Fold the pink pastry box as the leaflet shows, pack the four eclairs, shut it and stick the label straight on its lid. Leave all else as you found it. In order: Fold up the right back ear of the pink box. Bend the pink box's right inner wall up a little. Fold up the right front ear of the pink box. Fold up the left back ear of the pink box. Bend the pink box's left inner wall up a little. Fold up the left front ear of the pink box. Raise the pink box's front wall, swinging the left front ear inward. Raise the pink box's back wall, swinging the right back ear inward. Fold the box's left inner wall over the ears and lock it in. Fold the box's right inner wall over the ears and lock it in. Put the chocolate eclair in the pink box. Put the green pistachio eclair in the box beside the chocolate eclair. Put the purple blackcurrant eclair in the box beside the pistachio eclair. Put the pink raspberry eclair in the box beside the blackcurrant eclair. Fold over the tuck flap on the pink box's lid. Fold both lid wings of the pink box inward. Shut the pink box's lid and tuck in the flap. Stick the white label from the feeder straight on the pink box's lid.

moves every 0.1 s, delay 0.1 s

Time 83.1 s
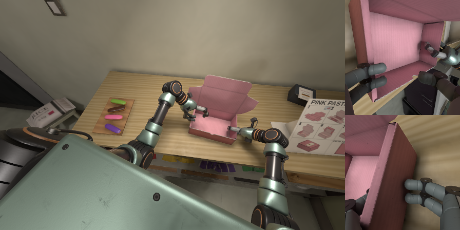C556 R586669342468570564591541501012t500482627i512511628m488511627e571626234 L536648347565574481570433477048t500533629i512468631m488468631e466624289

R497524497512498497500 Lm500482504
R496524496508498499500
Li500490502
Li500491502
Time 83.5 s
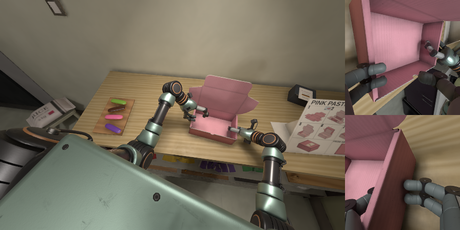C556 R587669342471567568593538502011t500482627i512510627m488510626e570627232 L536648347565574481570433477048t500533629i512467631m488468631e466624289

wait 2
Lm500482503
hold
Li500492502
hold
R496522496 L502515499
R496519496503496502500 L502509499
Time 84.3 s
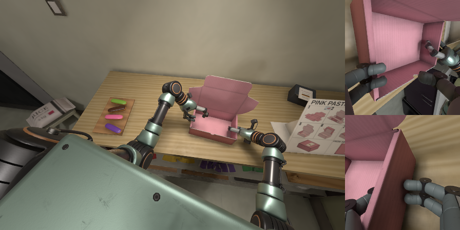C556 R587669342471567568592538502011t500482627i512510627m488510626e570627232 L535648347565574481570433477048t500533629i512467631m488468631e466624289

R496515496501496503500t500507497i500494499m500494500 L503503499
R496511496499496503500t500506497i500495499m500495500 L503497499i500494502
R497506496498497503500t500504498i500497500m500496501 L502492499m500487502
R497502496497498504500t500502499i500498501m500498501 L501487500i500501500m500491501
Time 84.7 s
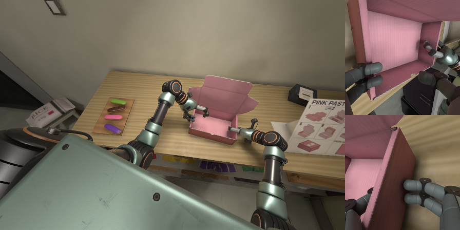C556 R586669340469571563592540501011t500482627i512510627m488510627e570627232 L535646345565573479570432478057t500533629i512461633m488457634e465624287

R495499497496498504500t500501500i500500502m500499502 L497484500500501498500t500502503i500503502m500495503
R487498500498497503500t500499500i500501502 L481483499503500501500t500503503i500504501m500503502
R478498504500496501500t500499500i500502501m500500501 L464484498506498503500t500504505i500502504m500509503
R473498506501496500500t500499500i500502501 L454485498508497504500t500503503m500510501
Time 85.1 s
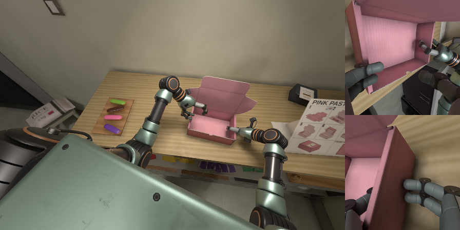C556 R582669340465572559590543501013t500480628i512510629m488510629e569626232 L530640345565574482570433477059t500535632i512464634m488454636e462624287

R472499507501497500500t500503500i500498501m500497500 L453486499507497504500t500503504i500498505m500505503
R473500507500497500500t500502500i500498501m500497500 L454486500507497505500t500503503i500498503
R473500508500497501500t500502500 L455486500507497505500t500503504i500496505m500499505
R474499508500497501500m500498500 L456486499507497505500t500502504m500499504
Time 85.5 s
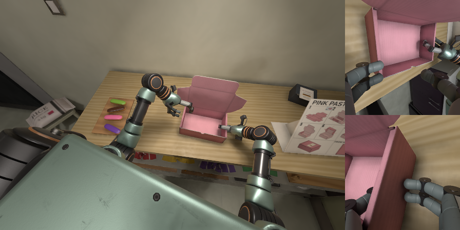C556 R570669343461572558590543506013t500480629i512510630m488510630e560626237 L509634345560580494576441473062t500539638i512461640m488460640e441626287

R476499506501497500500t500501500i500500501m500499500 L454486499507497505500t500503504i500497504m500498504
R484499503i500501500 L454486499507497505500t500502505i500498504m500498504
Rt500500499m500501500 L457487499506498505500
Rt500498499i500502499m500502499 L473491499504499503500
